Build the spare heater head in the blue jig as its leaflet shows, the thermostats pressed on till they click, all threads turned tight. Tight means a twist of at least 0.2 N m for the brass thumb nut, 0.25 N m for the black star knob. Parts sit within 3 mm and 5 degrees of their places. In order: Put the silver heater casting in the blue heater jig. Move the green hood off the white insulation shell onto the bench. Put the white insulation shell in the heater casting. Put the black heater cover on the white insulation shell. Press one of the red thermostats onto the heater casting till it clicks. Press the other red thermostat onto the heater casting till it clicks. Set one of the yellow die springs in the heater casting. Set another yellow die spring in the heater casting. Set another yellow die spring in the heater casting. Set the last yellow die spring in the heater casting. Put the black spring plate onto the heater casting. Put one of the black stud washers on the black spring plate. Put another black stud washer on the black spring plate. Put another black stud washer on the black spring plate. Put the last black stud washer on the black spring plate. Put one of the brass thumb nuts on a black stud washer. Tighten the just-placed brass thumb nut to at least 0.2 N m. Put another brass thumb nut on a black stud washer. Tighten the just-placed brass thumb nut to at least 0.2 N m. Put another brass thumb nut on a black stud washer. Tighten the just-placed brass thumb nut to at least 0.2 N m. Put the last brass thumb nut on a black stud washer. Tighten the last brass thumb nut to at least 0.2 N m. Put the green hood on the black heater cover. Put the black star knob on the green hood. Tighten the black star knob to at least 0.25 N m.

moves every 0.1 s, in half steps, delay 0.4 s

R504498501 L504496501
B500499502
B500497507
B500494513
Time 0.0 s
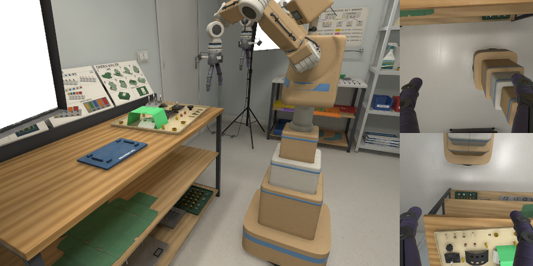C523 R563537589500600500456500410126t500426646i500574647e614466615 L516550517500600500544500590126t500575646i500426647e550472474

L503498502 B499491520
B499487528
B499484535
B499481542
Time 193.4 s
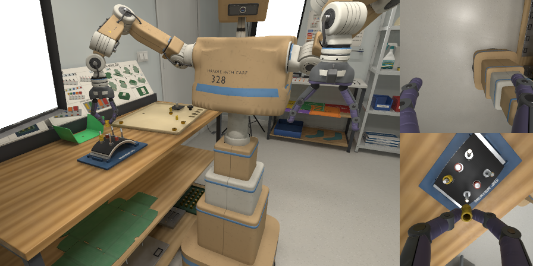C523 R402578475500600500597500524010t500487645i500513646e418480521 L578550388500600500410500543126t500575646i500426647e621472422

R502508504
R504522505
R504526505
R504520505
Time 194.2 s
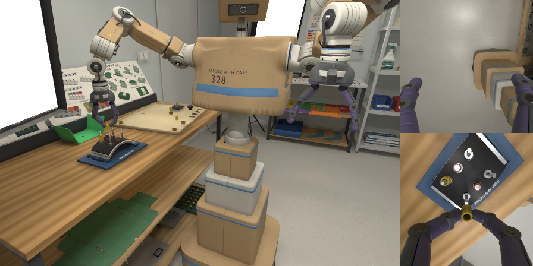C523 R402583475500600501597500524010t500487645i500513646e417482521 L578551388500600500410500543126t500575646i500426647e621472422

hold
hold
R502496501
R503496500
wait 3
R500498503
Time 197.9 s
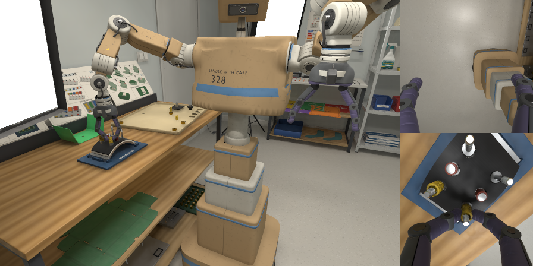C523 R402597475501600500597499523010t500487645i500514646e414490517 L578551388500600500410500543126t500575646i500426647e621472422

Rt500503499i500495498
Rt500499500i500501500
Rt500497500i500503500
Rt500495500i500505500
hold
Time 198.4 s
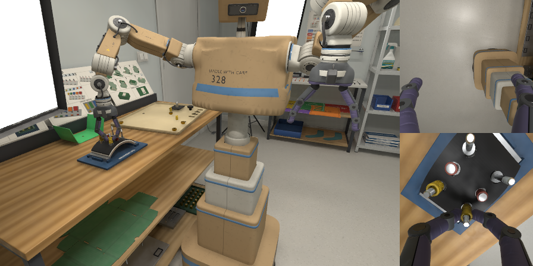C523 R402597475501600500597500523010t500486646i500513646e414490517 L578551388500600500410500543126t500575646i500426647e621472422

hold
Rt500498500i500502500
R500494503
R500478503
R502458504
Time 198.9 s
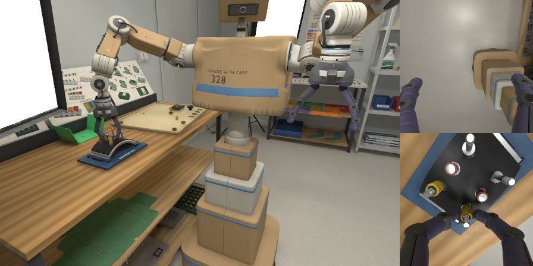C523 R402597475501600500597499523021t500481646i500519646e414490517 L578551388500600500410500543126t500575646i500426647e621472422

R507440510
R513434522t500498500i500502500
R523444550502500501500
R533458577
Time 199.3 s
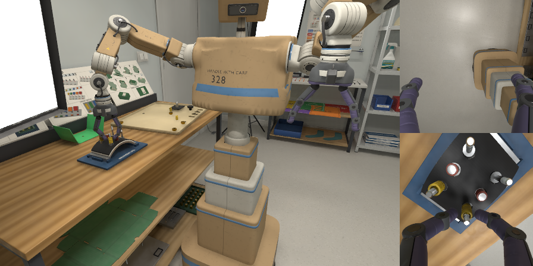C523 R402592476500600499597500523024t500479646i500520646e414488519 L578551388500600500410500543126t500575646i500426647e621472422

R541472595
R541486595
R534496578503498500500
R525498554
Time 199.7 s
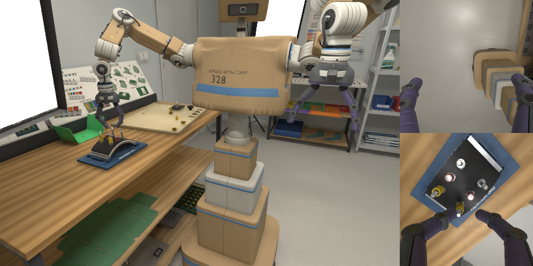C523 R406582485500600500597501523027t500478646i500521646e416481531 L578551388500600501410500543126t500575646i500426647e621472422

R516498529
hold
hold
hold
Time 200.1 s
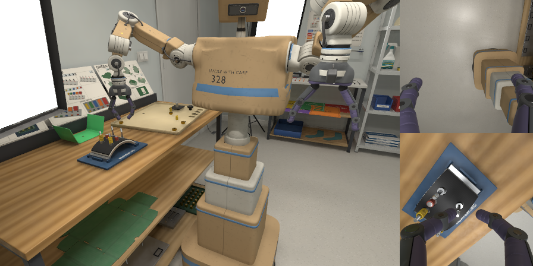C523 R413581501500600500597501525027t500478646i500522646e416483548 L578550388500600500410500543126t500575646i500426647e621472422

R502496504
B496500500
B487500500
B477500500
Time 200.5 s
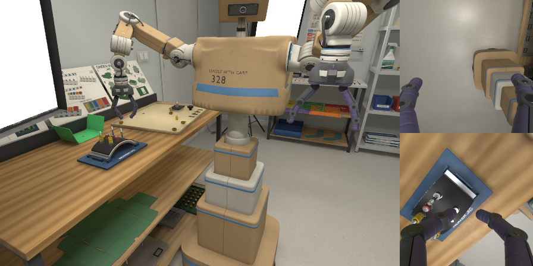C523 R413581501500600500597500524027t500478646i500522646e416483548 L578551388500600500410500543126t500575646i500426647e621472422

B468500500
R504496505 B459500500
B452500500
B444500500
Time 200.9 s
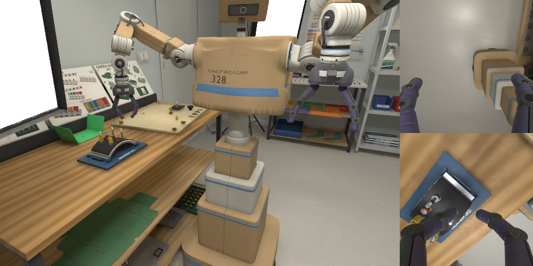C523 R415581506500600501597500524027t500478646i500522646e418483553 L580551392500600501410500543126t500575646i500426647e623472426

B438500500
B433500500
B429500500
B427500500
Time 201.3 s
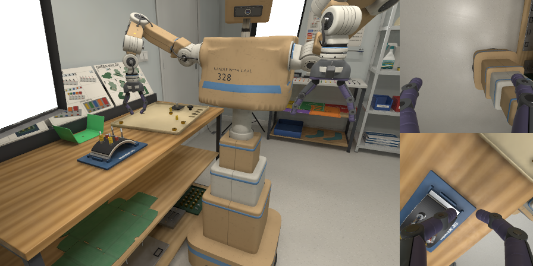C523 R424581523500600501597500524027t500478646i500522646e426483571 L588551410500600501410500543126t500575646i500426647e631472444

B428500499
B428500499
B430500500
B432500500
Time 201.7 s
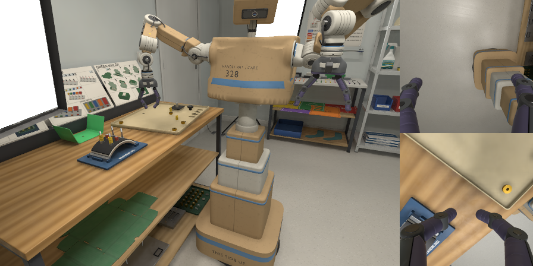C523 R436581549500600500597500524027t500478646i500522646e439483596 L601550436500600500410500543126t500575646i500426647e644472469

B436500500
B443500500
B449500500
B458500500
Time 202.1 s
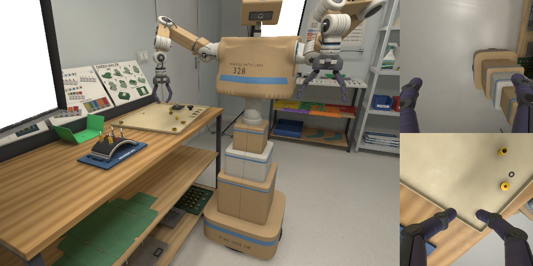C523 R449581576500600501597500524027t500478646i500522646e451483622 L613551462500600500410500543126t500575646i500426647e656472496

B465500500
B475500500
B485500500
B494500500
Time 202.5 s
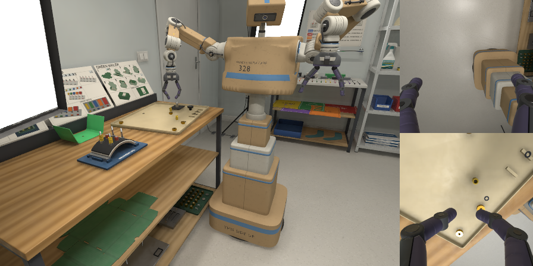C523 R459581597500600501597500524027t500478646i500522646e460483641 L623551483500600500410500543126t500575646i500426647e665472515

hold
hold
hold
hold
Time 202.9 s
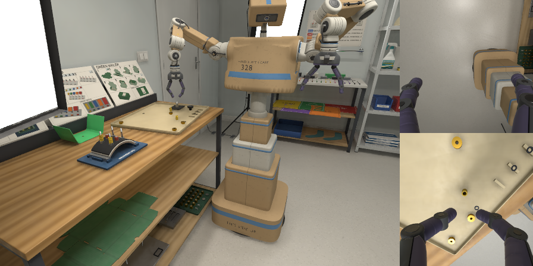C523 R461581602500600501597500524027t500478646i500522646e464483648 L625551488500600500410500543126t500575646i500426647e668472521

hold
hold
hold
hold
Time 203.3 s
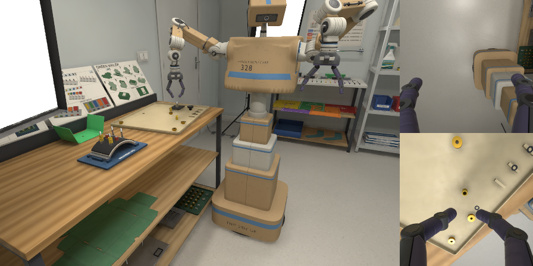C523 R461581602500600500597500524027t500478646i500522646e464483649 L625550488500600500410500543126t500575646i500426647e668472522

hold
R502500501
R502514501
R500532500
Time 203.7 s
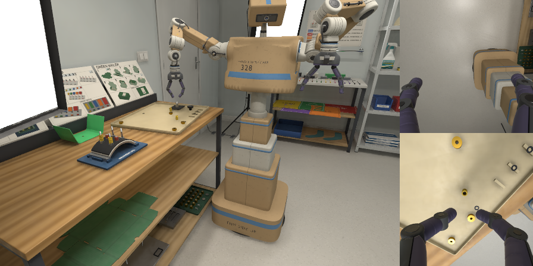C523 R461581602500600501597500524027t500478646i500522646e464483649 L625551488500600500410500543126t500575646i500426647e668472522

R500548500
R500560497
R500566497
R498564499
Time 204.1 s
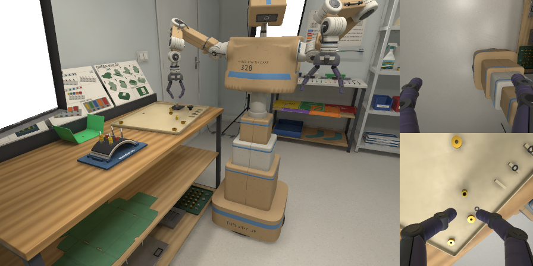C523 R461584602500600501597500524027t500478646i500522646e462485647 L625551488500600500410500543126t500575646i500426647e668472521

R500564500
R501562498497500500500
R501554498
R500546500
